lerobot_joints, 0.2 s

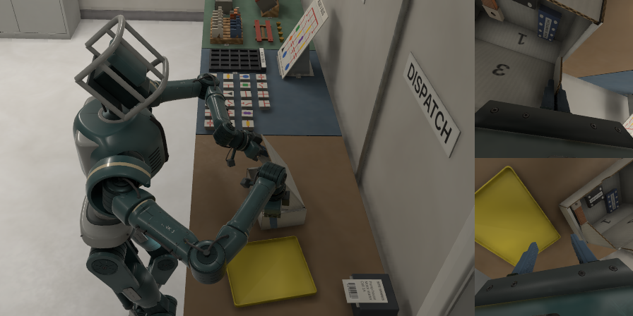R joints 81 48 -73 104 -94 88 -111, 485 -179 1058, 15 19 -97, 23 95 22, 65. L joints 74 35 -86 121 -160 94 -85, 520 118 1043, 81 13 -57, -20 98 -6, 2. Torso joints 453. Base. Camera 241 -1133 2125, 10 75 -66, 99 -10 3
{"right_j1.pos": 81.2, "right_j2.pos": 48.1, "right_j3.pos": -72.7, "right_j4.pos": 104.2, "right_j5.pos": -93.8, "right_j6.pos": 87.9, "right_j7.pos": -111.0, "right_grip.pos": 59, "left_j1.pos": 74.0, "left_j2.pos": 34.8, "left_j3.pos": -86.4, "left_j4.pos": 120.6, "left_j5.pos": -159.6, "left_j6.pos": 94.3, "left_j7.pos": -84.9, "left_grip.pos": 2, "t1.pos": 452.9, "forward.pos": 0.0, "left.pos": 0.0, "turn_left.pos": 0.0}

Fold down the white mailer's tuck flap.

{"right_j1.pos": 77.9, "right_j2.pos": 45.0, "right_j3.pos": -69.1, "right_j4.pos": 88.3, "right_j5.pos": -79.4, "right_j6.pos": 88.7, "right_j7.pos": -116.3, "right_grip.pos": 65, "left_j1.pos": 73.9, "left_j2.pos": 35.0, "left_j3.pos": -86.2, "left_j4.pos": 120.3, "left_j5.pos": -158.9, "left_j6.pos": 93.9, "left_j7.pos": -85.1, "left_grip.pos": 3, "t1.pos": 452.7, "forward.pos": -0.1, "left.pos": 0.1, "turn_left.pos": 0.0}
